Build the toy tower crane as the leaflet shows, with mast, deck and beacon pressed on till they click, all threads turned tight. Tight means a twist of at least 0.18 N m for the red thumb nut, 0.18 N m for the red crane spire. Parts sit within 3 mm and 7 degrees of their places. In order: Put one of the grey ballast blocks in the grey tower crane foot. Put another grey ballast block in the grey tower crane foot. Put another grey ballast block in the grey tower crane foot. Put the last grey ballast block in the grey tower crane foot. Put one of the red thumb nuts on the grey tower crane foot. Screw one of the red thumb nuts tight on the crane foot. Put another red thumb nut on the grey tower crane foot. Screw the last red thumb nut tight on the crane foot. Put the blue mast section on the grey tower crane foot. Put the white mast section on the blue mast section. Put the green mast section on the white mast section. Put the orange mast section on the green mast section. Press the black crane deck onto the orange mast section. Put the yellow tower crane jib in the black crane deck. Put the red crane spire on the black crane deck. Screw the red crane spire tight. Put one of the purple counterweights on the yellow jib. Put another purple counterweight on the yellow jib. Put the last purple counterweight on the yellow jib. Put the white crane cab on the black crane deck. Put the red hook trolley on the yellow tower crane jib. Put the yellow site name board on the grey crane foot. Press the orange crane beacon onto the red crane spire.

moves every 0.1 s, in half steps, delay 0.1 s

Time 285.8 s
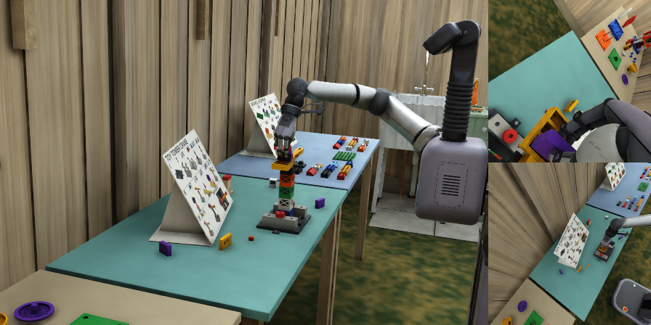C514 R536597678499596528457525413009t512526605i521547606m506549606r491536547e614559708

R503500496497502499500
R502500499493502499500
R502504504479502500500e507526517
R501506511467502502500
R500510518455502501500
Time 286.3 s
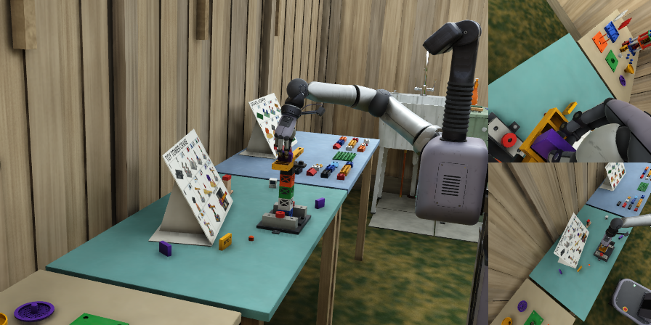C514 R537598678500597523456520412009t513526605i521547606m506549605r491536547e614560709

R500512518451502501500
R500508513462502500500
hold
hold
hold
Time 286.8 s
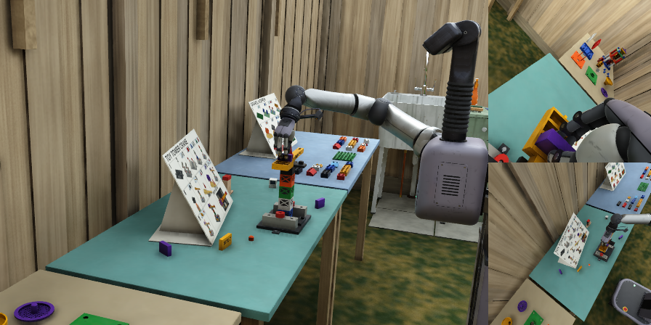C514 R537600680499600498455498411009t513526605i521547606m506549605r491536547e617568713

hold
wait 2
Rt501508498i499495499m500497499
R501500497500498500500t500499500i500499500m500499500
Rt500498500i500501500m500501500
R501496497500502500500t500497500i500503500m500503500
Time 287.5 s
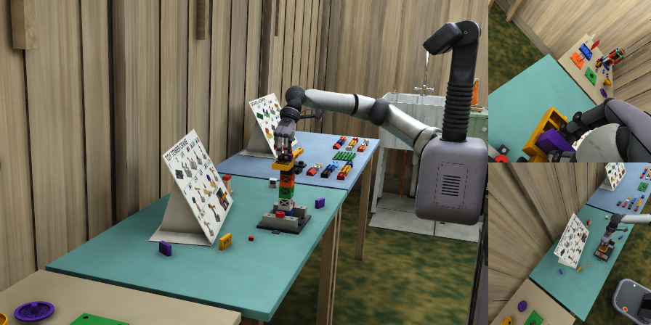C514 R537600680499600497455497411011t513525605i521548607m506550605r491536547e617568714

R501476497500516500500t500497500i500504500m500504500
R501454497500534500500t500494500i499512499m500508500r500499502
R503450496503554501500i499511499m500508500r500499504
R501460497503570501500r500499504
R501474497502578499500t500499500r500499505e546470510
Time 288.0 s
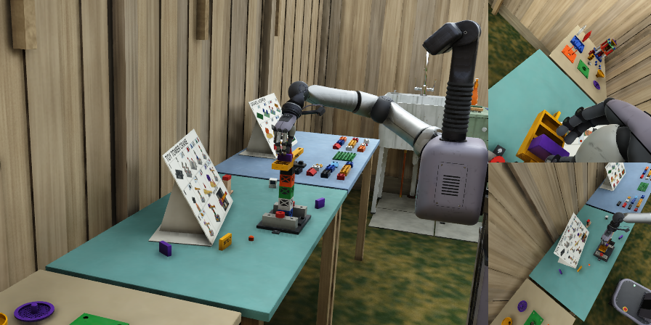C514 R537594680499600498439498420028t512519605i520559606m506558605r491535549e621564714

R501480497500582500500r500499504e542472507
R501486497500584500500i500499500r500499504
R500488496500584500500i500499500
R500490496500586500500
R501492497498582501500
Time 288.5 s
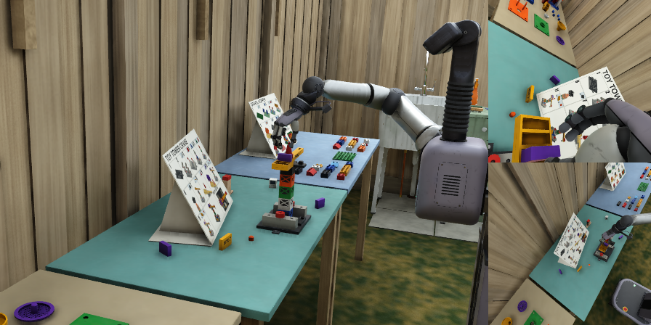C514 R537591680499600499406499465030t512518605i520560606m506560605r491534555e628556714

R501494497499560503500
hold
hold
hold
hold
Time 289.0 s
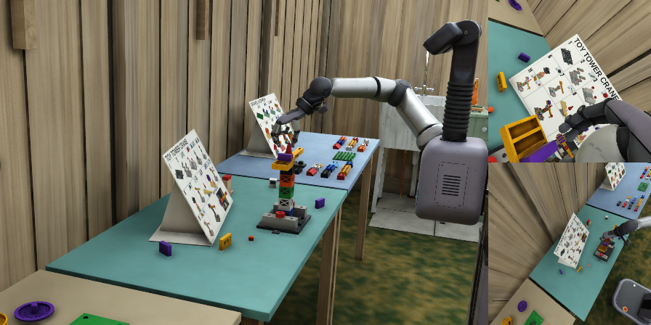C514 R537590680498600499400498496029t512518605i520560606m506560605r491534555e630552712

hold
hold
Rt500497500i499505501m499497498
Rt500489501i498514502m499486489
Rt500479500i495523500m499478473
Rt501476498i495523497m500482465
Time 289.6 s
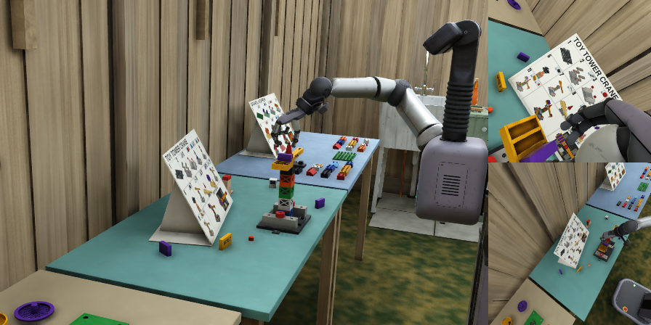C514 R537590680498600499400498496039t512508606i518574608m504545593r491534555e629552712

Rt501481497i495515496m501491470
hold
hold
Rt500499500m500500498
hold
B501500501
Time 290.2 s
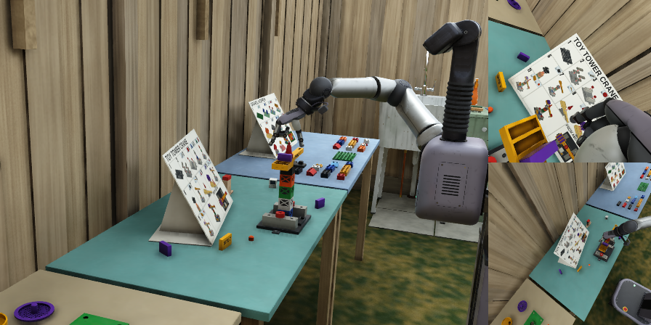C514 R537590680498600499400498496059t513489603i513585605m505537563r491534555e629552712

B506504508
B516511521
B527520536
B537528550
B544534559
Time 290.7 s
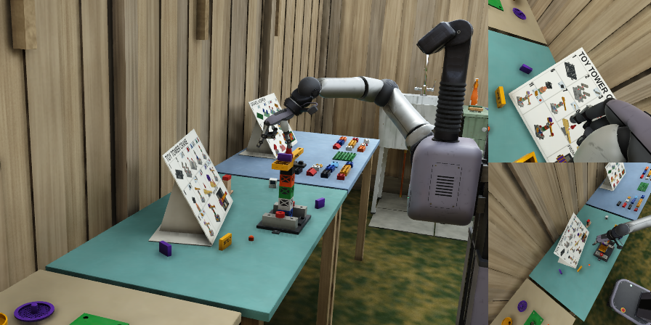C514 R523590668498600499401498489059t513490603i513585605m505537563r491534555e616552708

B548537565
B548538567
B547536565
B543533559
B536528550
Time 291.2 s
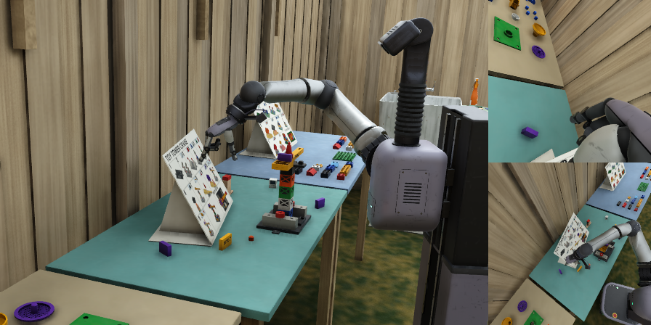C514 R483591623498600499406498465059t513490603i513585605m505537563r491534555e566552685

B527521538
B516512523
hold
hold
hold
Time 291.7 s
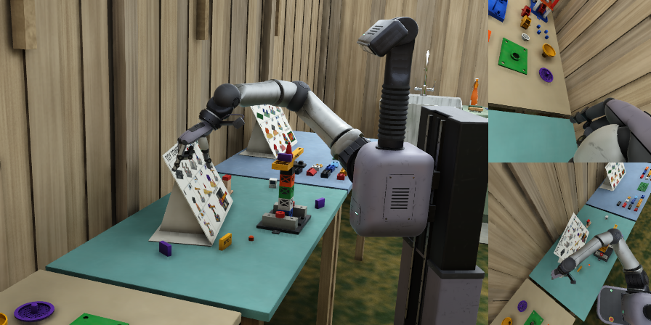C514 R471590602498600499410498456059t513490603i513585605m505537563r491534555e543552669

hold
hold
hold
hold
R487534513500528500500t500501500i500499500
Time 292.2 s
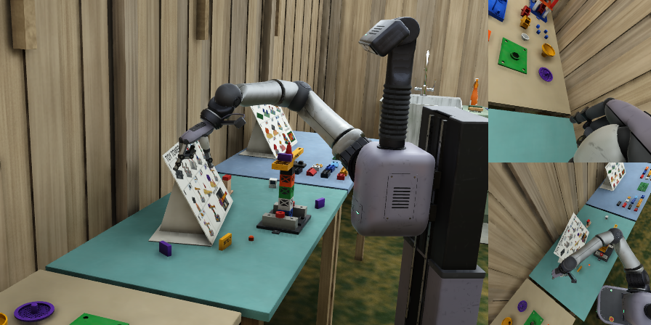C514 R471591602498600499410498456059t513490603i513585605m505537563r491534555e543552669

R472572524500556500500t500510501i500495500
R458604535500578498500t500510501i500496500e480494473
R455614541500586500500i500499499e467500462
R453618545500590500500i500502499e457506453
R453618545500592500500i500503498e448514444
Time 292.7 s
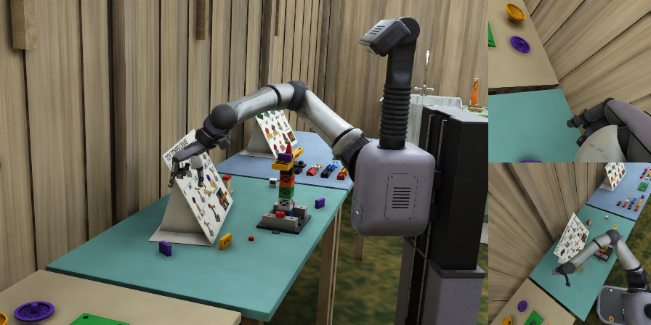C514 R465606608499600499400499496045t513500604i513577607m505537563r491534555e541551665

R451618546500592500500t500502500i500506498e439524436
R451618546500592500500t500506501i500502500m500500499r500500499e435536430
R453620545500590500500t499500500i500505498m500500499r500499500e433550429
R457620543502586502500i500502499m499500500e437562428
R466614532502568502500i500501499m500500501r500500501e445568438
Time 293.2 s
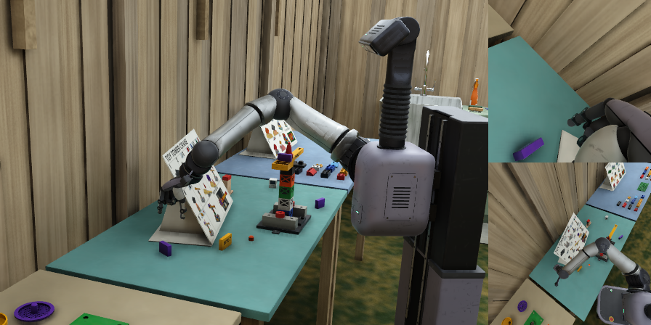C514 R454633619500600499420501560044t513502605i513580606m505537562r491533555e526558650

R475602522500548502500t500501500i500501500e457566453
R487572511500528502500t501507501i500495501m500500499r500501499
Rt500499500i499498500m500500499r501500500
Rt500502500i500498500
Rt500507500i500494501m500500498r500500498
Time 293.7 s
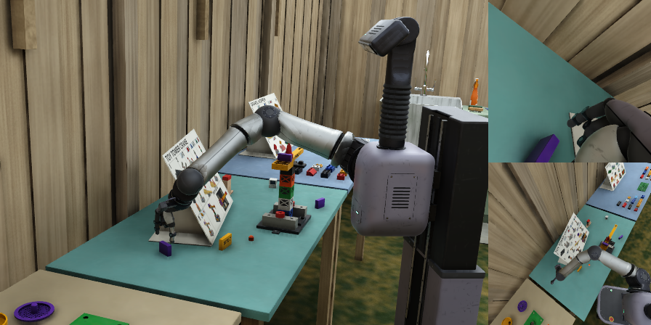C514 R451647622500600500435500576042t513503605i513578606m505537562r492534555e521567644

Rt501514500i501488501m500500497
Rt500495500i500501499m500500501r499500500
R502498498r500500502
R502506498500502500500
R504512498
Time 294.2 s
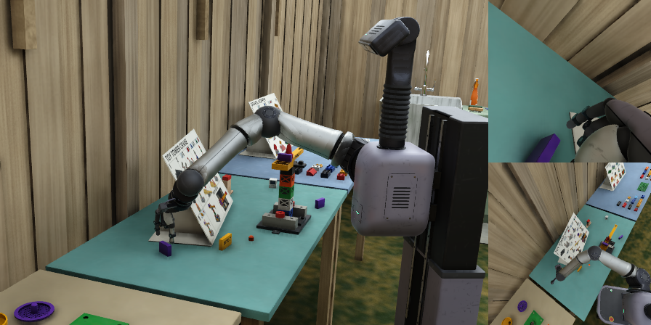C514 R451647622499600500435500576041t513503605i513576606m505536562r492534555e521567644

R504512498500502498500
hold
hold
hold
hold
R502514498t500503500i500495500
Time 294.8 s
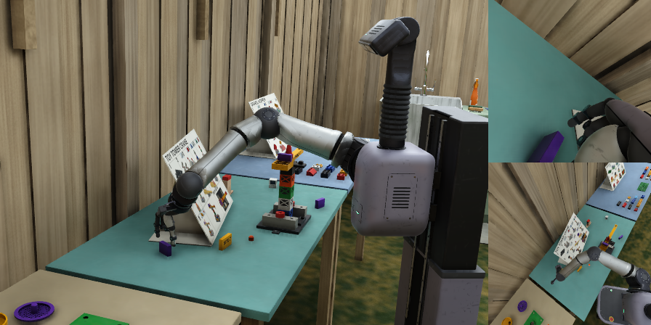C514 R451649622500600500436500577045t513500605i513578605m505537562r492534556e520568643

R502528498
R502534498i500495500
R500526498t500502500i500495500
R502516498t500502500i500495500
Ri500495500
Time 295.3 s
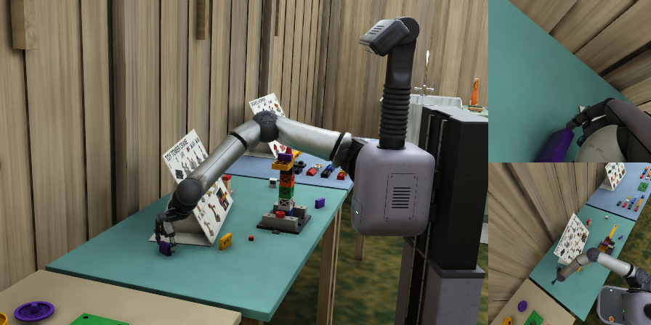C514 R451654621501600500436501577037t513504605i513570605m505537562r492534556e519571642

Rt500502500i500495500
Rt500502500i500495500
Ri500495500
Rt500502500i500495500
Rt500503500i500495500
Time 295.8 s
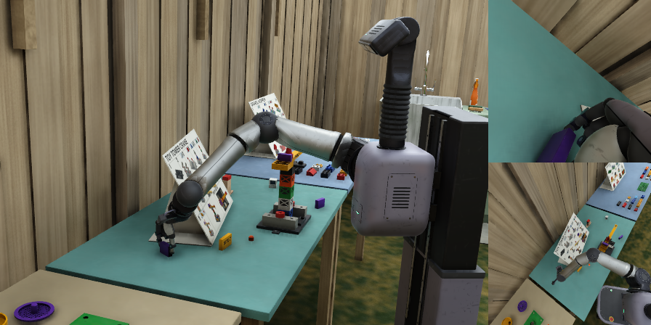C514 R451654621500600500436500577031t513506605i513563605m505537562r492534556e519571642

Ri500495500
Rt500500499i500497500
Rt500506499i500493498m500500499r500500499
Rt500512499i501488497m500500497r500500497
Rt501515499i502487496
Rt501517499i502485497m500500497
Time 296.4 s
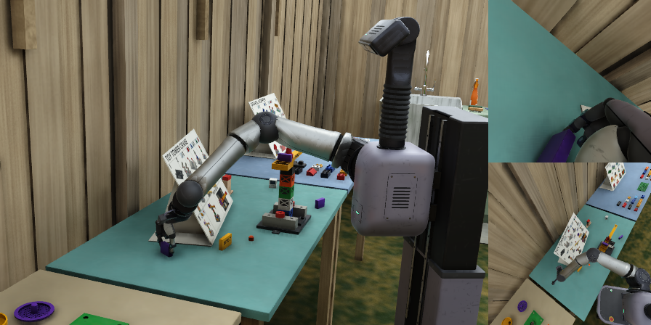C514 R451654621500600500436500577029t513507604i513559605m505537561r492534554e519571642

Rm500500497r500500498
R502490498r500500498
R504458496502496500500m500500497r500500498
R510420493504488500500e519454519
R521386484510470497500i502485496m500500498r500500498e532432530
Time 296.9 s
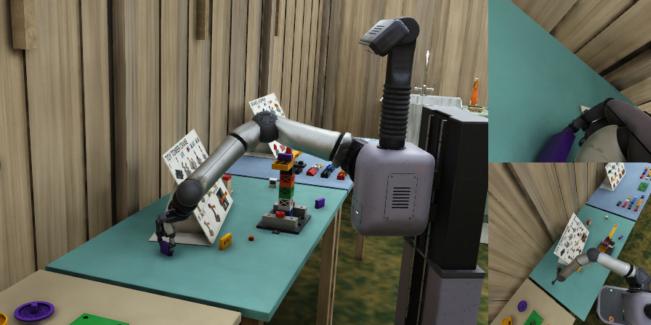C514 R451651621500600500435500576028t513508605i513559606m505537556r492534551e520568643

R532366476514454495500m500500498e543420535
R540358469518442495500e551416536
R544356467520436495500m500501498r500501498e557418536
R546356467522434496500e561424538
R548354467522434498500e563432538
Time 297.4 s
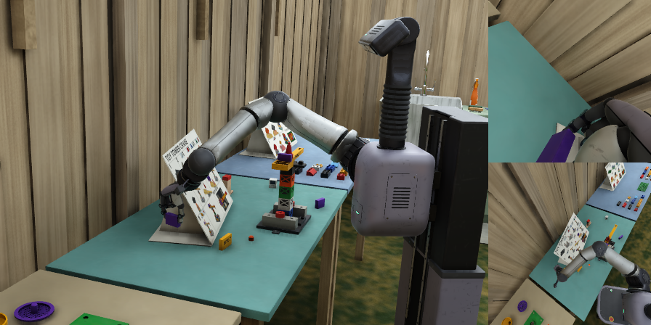C514 R457626617501599510414496550028t513508605i513559606m505537553r492535548e530552650

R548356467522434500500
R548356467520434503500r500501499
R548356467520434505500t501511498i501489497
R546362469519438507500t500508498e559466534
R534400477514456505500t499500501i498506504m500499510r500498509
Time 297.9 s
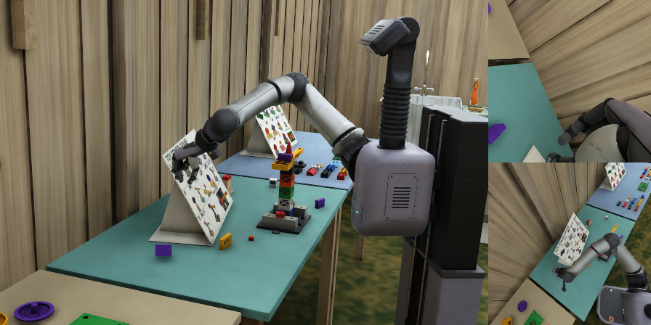C514 R466597611492597523401491506002t514525603i515542601m505538553r492536547e543541657

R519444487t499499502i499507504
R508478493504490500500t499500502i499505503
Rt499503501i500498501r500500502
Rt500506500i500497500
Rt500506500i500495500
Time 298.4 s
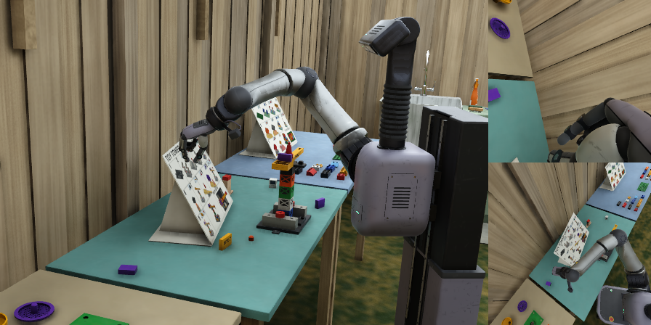C514 R469587609487596526401489491002t513527605i514547606m505537563r492534556e545540659

Rt500506500
Rt500505500 B503506500
Rt500505500 B508518500
Rt500506498i501493498m500500499 B515532500
Rt501511495i502487495m500500497r500500498 B519542500
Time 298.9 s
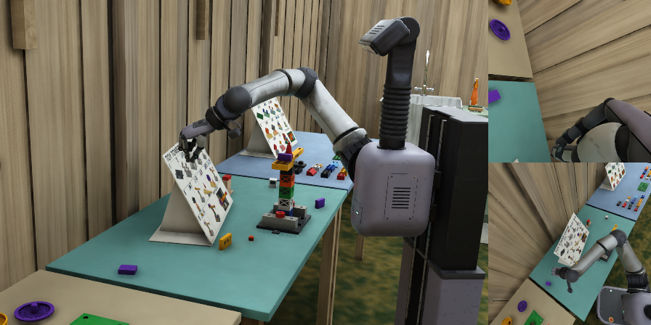C514 R468587605487596526401489491000t513534605i514544606m505537563r492534555e543540651

Rt501507497i502491497 B521545500
Rt501505498i501495498m500500497r500500497 B519541500
Rt501505499m500500497 B514530500
Rt501504499i501496499r500500498 B506514500
Rt500503499i500501500m500500499r500501499
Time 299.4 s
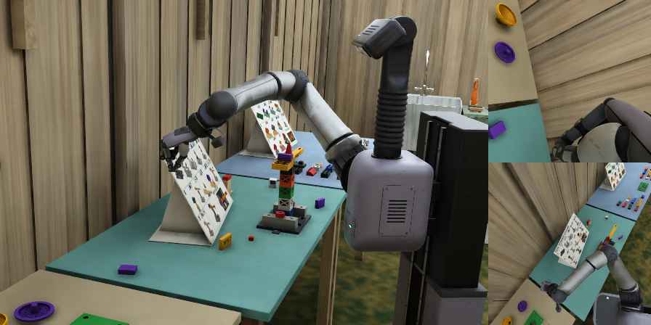C514 R459588582488596527401490491000t512532605i515541605m505537558r492534552e536540633

Rm500500502r500500501
Rt500505499i500499500
Rm500500502
Rt500505498
Rt501506498i501496499m500500499r500501499
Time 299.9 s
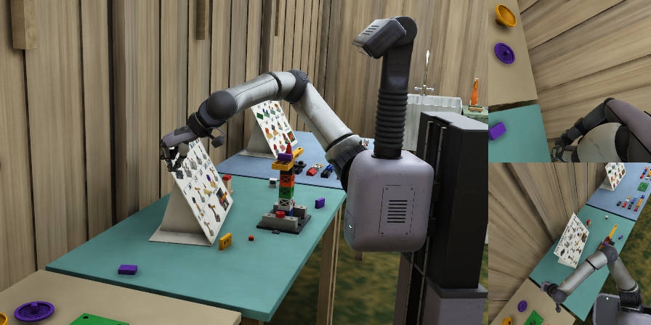C514 R460587584487596526401489491000t512534605i515543605m505537560r492534553e536540633

hold
Rm500500498
Rr500500499
hold
Rt500504498
hold
Ri500497498
R494514498504502500500t500502499i500499499
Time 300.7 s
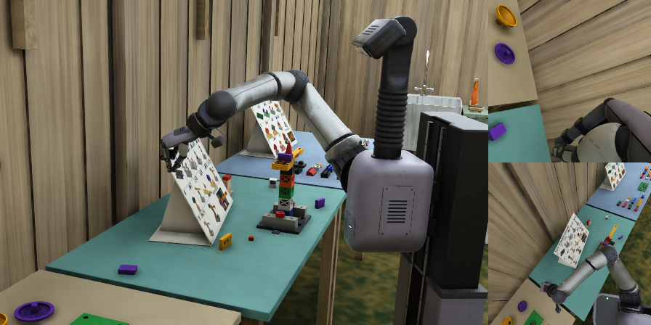C514 R460587584487596526401489491000t512534604i515542605m505537558r492535551e536540633

R472554500512504499500t500490501i499512502m500500501r500500501
R450594502522508496500t500474501i498531502m500500504r500499503
R434624505528512496500t501468500i498538501m500500505r500499504e429532433
R428636507530512494500i498529498e420546423
R428640509530512494500i499515497e418560420
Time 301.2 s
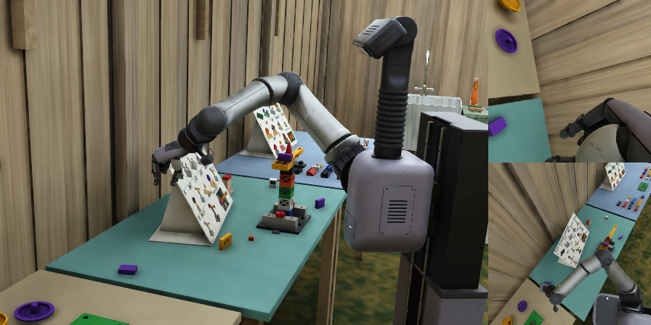C514 R454599584490593535401492494026t512512606i514564608m505536561r492534554e530542627

R430640509530512494500i500506498e422570415
R430640509530512494500i500504498e426584413
R432640509530510494500i500503498e432598413
R434638509530510494500t500501500i500503498e440614416
R443632510526508494500i500503498
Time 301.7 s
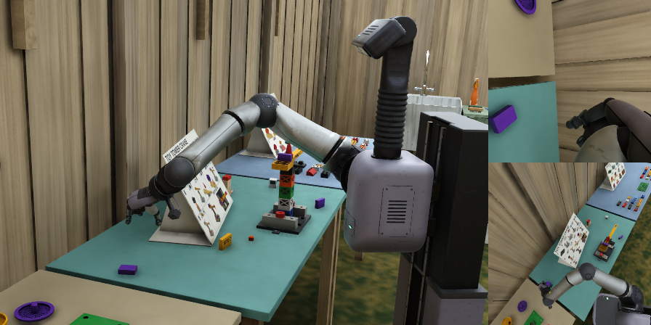C514 R439627587499584554400498501044t513499604i513575607m505537563r492534555e514557610

R458620507518506497500i500503498
R474596504512504499500i500503498
R488560501i500503498
Ri500503498
Ri500503498
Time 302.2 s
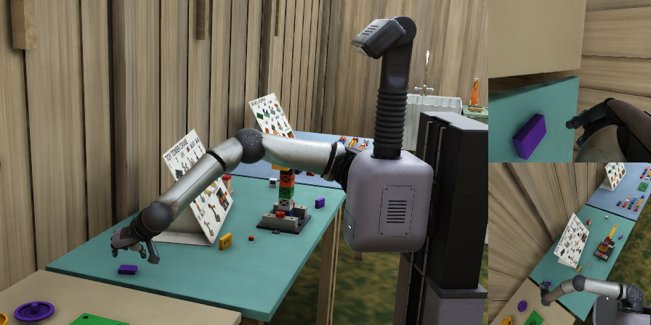C514 R431649589504577564400500506043t513500604i513575607m505537563r492534555e507577598

R502502500i500503498
Ri500503498
Ri500503498
Ri500504498
Ri500504498
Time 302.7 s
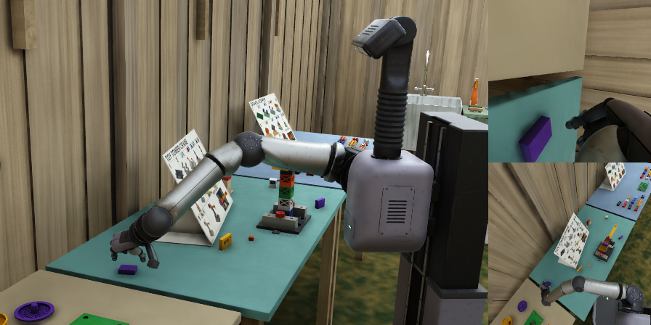C514 R431650589504577564400500506043t513500604i513575607m505537563r492534555e506577598

Ri500504498
Ri500503498
Ri500503498
Ri500503498
Ri500503498
R502502500t500506500i500506498
R502520500i500506498
R502538500i500506498
R502542500t500505500i500504498
R500534500t500505500i500504498
R502520500i500505498
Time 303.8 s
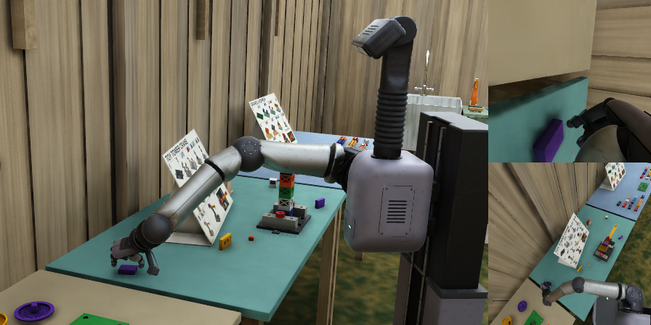C514 R431656590504577564400500506036t513508604i513577607m505537563r492534555e506581596

Rt500504500i500508498
R502502500t500504500
Rt500504500
hold
Rt500503500
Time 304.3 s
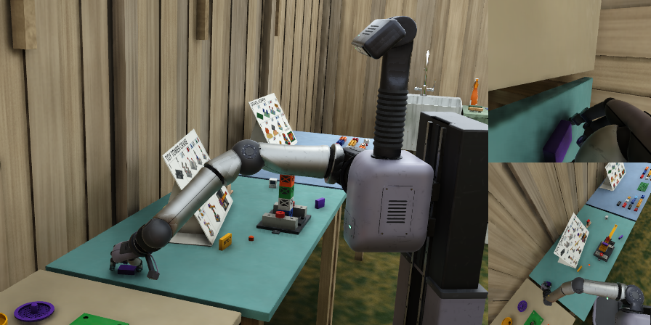C514 R431658590504577564400500506034t513513604i513582606m505537563r492534555e506582596

R502498498
hold
Rt500502500
hold
hold
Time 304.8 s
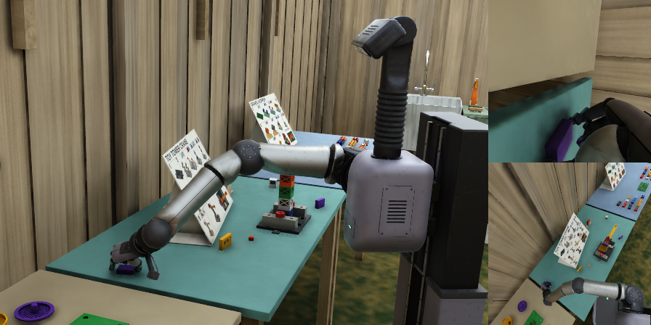C514 R431658590504577564400500506032t513516604i513583606m505537563r492534555e506582596

Rt500499500i499500500
Rt500504499i500494501m500500498r500500499
Rt500502500i500498499m500500499r499500500
Ri500499499
Rt500501501i500500499m500500501r500500501
Ri500496500
Rt500502500i500495500
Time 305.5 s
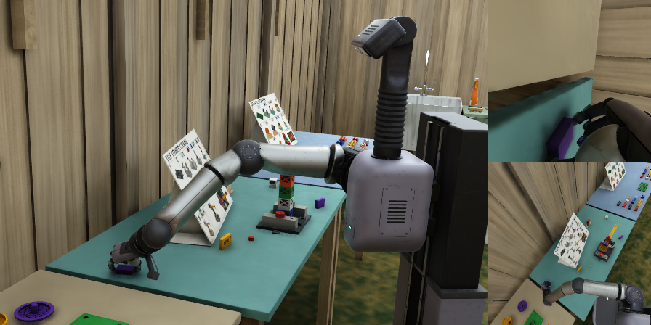C514 R431658590504577564400500506026t513519605i513578605m505537562r492534556e506582596

Rt500504500i500495500
Ri500496500
Rt500499500i500499500
Rt500505498i500493500m500500499r500500499
Rt501512497i501486500m500500497r500500497
Rt501518495i501481499
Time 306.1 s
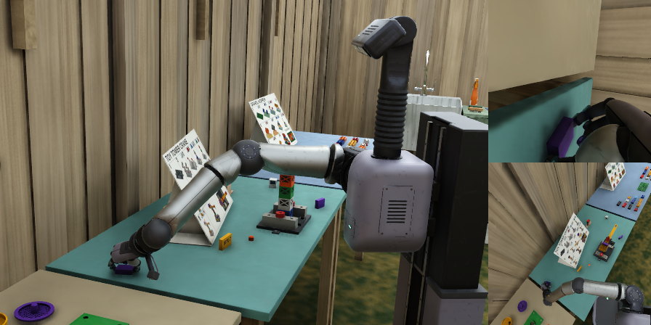C514 R431658590504577564400500506022t513520604i513573605m505537562r492534555e506582596

R502494500t501518494i501481498m500500497
R502492500t501519494i501480498m500500497r500500498
R502484500r500500498
R502478500m500500497r500500498
Rr500500498
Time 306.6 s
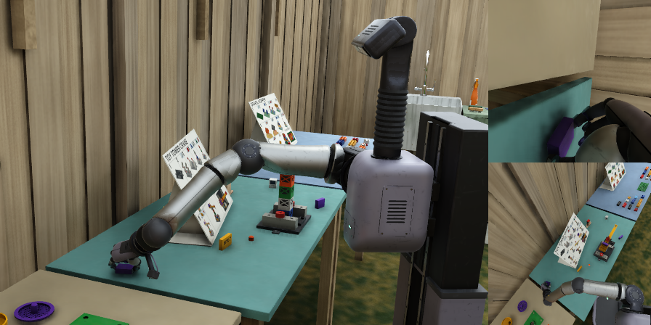C514 R431656590504577564400500506021t513521604i512572605m505537557r492534551e506581596

R502486498
R502494498m500500498r500500498
hold
hold
R504462502496500500500m500501498r500501499e504474522
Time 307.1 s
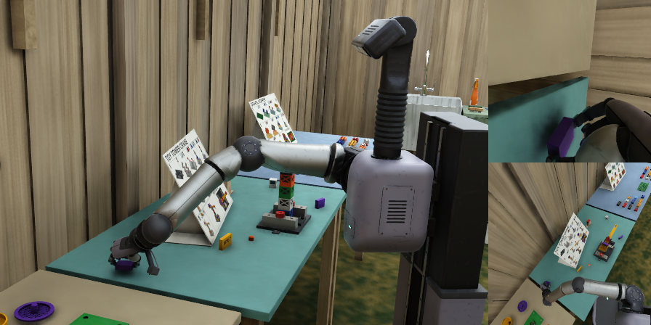C514 R431655590504577564400500506021t513521604i512572605m505537554r492534549e506580596

R507426508488498501500
R514390521470496500500
R522378530456494501500
R520406525460494501500r500501499
R515444513
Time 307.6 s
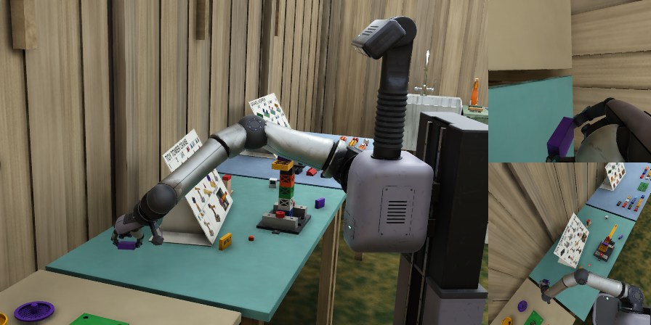C514 R433637593502587549400500503021t513521604i512572605m505538553r492535548e511564611

hold
hold
hold
hold
B499500500
B492503500
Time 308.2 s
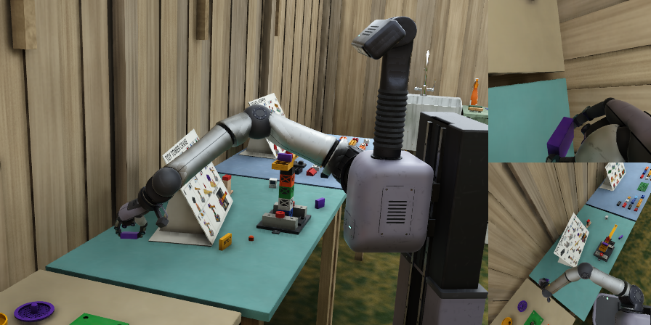C514 R434635593501589545400500502021t513521604i512572605m505538553r492536547e512562614

B479509501
B465516501
R510490495 B455521501
R506494498500500502500 B450523501
B450522501
